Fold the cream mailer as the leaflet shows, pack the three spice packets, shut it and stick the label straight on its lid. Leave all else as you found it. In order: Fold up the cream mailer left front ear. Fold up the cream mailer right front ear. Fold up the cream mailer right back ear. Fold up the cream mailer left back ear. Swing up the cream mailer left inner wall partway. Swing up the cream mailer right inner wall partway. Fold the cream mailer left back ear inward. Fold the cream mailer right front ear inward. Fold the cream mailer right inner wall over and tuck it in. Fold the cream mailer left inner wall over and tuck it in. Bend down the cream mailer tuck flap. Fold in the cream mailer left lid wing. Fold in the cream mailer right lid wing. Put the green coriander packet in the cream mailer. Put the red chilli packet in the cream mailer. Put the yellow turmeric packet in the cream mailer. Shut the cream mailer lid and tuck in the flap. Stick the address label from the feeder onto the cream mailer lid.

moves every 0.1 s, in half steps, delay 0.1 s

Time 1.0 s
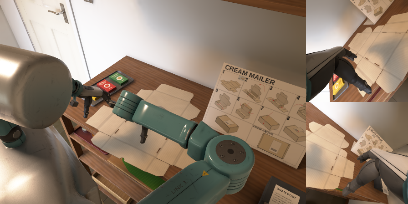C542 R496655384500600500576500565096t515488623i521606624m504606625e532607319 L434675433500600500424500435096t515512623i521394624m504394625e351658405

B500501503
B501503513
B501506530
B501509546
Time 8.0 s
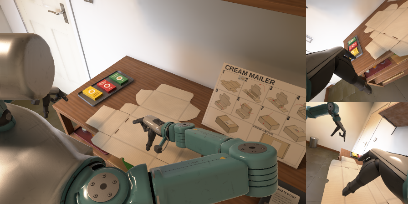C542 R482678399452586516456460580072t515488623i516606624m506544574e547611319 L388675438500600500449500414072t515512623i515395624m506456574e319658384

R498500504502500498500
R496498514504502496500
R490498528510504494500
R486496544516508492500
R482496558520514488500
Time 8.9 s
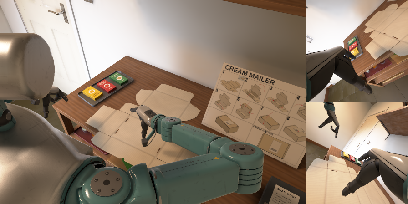C542 R477677416467586538461451578072t515488623i516606624m506544574e544622326 L388675438500600500449500414072t515512623i515395624m506456574e319658384

R498516544498528478500e464584514
R504524526488524478500e458586506
R508534504478520480500e454586498
R510542486472514482500e452582492
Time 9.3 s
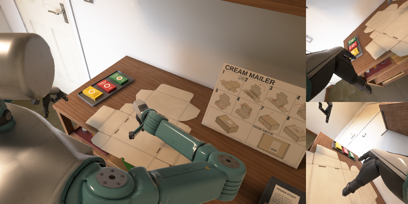C542 R478681426490592539470460586072t515488623i516606624m506544574e534643329 L388675438500600500449500414072t515512623i515395624m506456574e319658384

R508546470468508486500e452576488
R506544460466502490500e454566486
R504540454466496494500e458556486
R502534454470494496500e464544486
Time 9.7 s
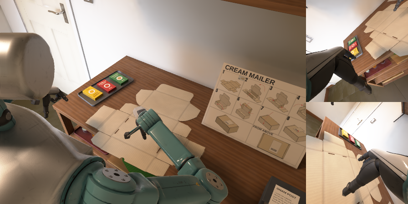C542 R480690420500598520472481594072t515488623i516606624m506544574e527654327 L388675438500600500449500414072t515512623i515395624m506456574e319658384

R500528460476494498500e470534486
R500518470482494500500e478522490
R500510484e488512496
hold
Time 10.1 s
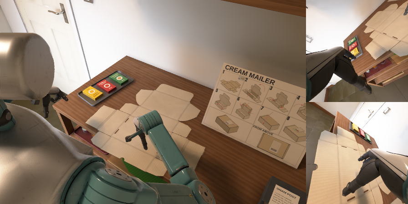C542 R480696410500600501467499594072t515488623i516606624m506544574e520662324 L388675438500600500449500414072t515512623i515395624m506456574e319658384

R500500500500500500500
hold
hold
R500508500t500501500i500499500 L530522490504524500500t500499500i500501500
R500514500t500506502i500494502 L560546482508548498500t500494501i500506501
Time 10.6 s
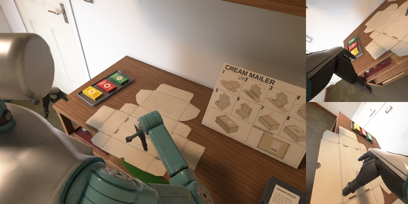C542 R480696410500600500467500594072t515488623i516605624m506544574e520662324 L389675438500600500448500415072t515512623i515395624m506456574e319658384

R500518500t500511501i500489501 L572556478510558498500t500488501i500511501
R500516500t500514500i500485498 L574556478510560498500t500486500i500510500
R500518500498500500500t500511498i500488496 L574556478510560498500t500487495i500507498
R502518500t500509493i500490489 L574556478510560498500t500488489i500508490
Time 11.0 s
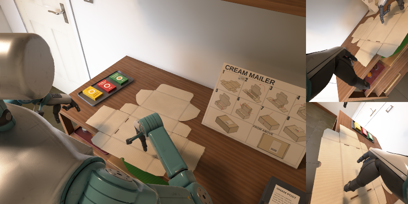C542 R480699410500600500467500594054t515499625i516593625m506544574e519663323 L402685434502600506421505439054t515501624i515408626m506456574e321659385

R500516500t500511486i500489484 L572556478510560496500t500488484i500511483
R500516498t500511485i499496492 L572556478510560496500t500491491i500509491
R500518500t500504491i500497493 L574556478510558498500t500491499i501510496m500500498
R502516500t499501498i500500499 L570552480508554498500t500499497i500501496m500501500e550520530
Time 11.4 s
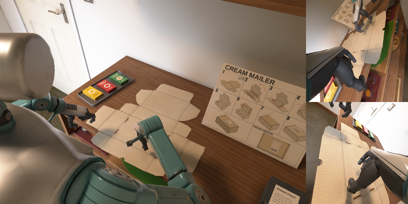C542 R480703410500600499467501594032t516515610i515580611m506544574e518664322 L419699429507599512402509483030t516484610i515422613m506456574e328662393

R500510500t500505500i501494498m500500498 L544532486506536498500t500497498i500503498m500500499
Rt500502500i500499500m500499500 L516512494t500489496i501509497m500500497
Rt501506498i501494498m500500498 Lt500502499i500497499m500500501
Rt500499498i500502499m500500501 Lt501497497i501503495m500500499
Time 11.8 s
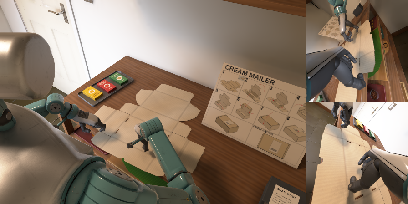C542 R480705410500600500467501594027t516517609i516576609m506543574e518664322 L427704427511598514401510505019t516477608i516430610m506456572e333663395

Lt500507499i499493498m500500502
Rt500497499 Lt500505499
hold
hold
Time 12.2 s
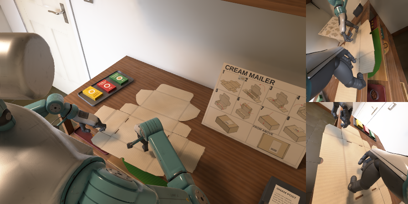C542 R480705410500600499467501594029t516517607i516577608m506544574e518664322 L427704427511598514401510504028t516483607i516423607m506457574e333663395

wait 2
R502502500 L500502500
R502506500 L500506500
R502510500 L502508500
R502510500 L504510500
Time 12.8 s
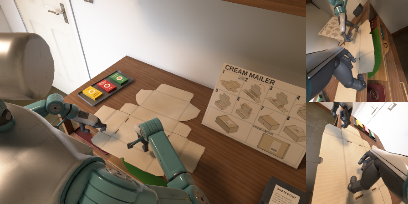C542 R480706410500600499467501594029t516516607i516578608m506544574e518664322 L427705427511598514401510504029t516484607i516422607m506456574e333664395

R500508500 L504510502
R500508502 L502510502
R502510502 L502508502
R502510500 L502508500
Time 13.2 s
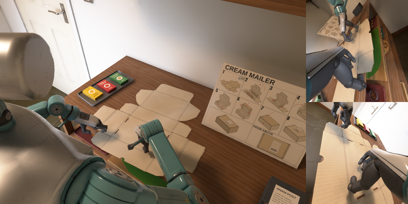C542 R481708410500600499467501594029t516516607i516578608m506544574e518665322 L428707427511598514401510504029t516484607i516422607m506456574e334664395

R502510500 L504510500
R502510500 L504510500
R500510500 L502510500
R500510500 L500510500
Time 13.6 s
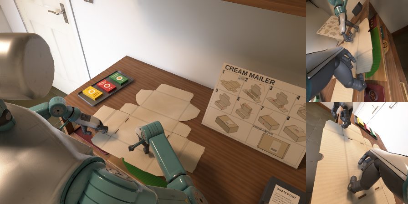C542 R481710410500600499467501594029t516516607i516578608m506544574e517665321 L428709427511598514401510504029t516484607i516422607m506456574e335665394

R500510500 L500512500
R500510500 L500512500
R500512500 L500512500
R500512500 L500510500
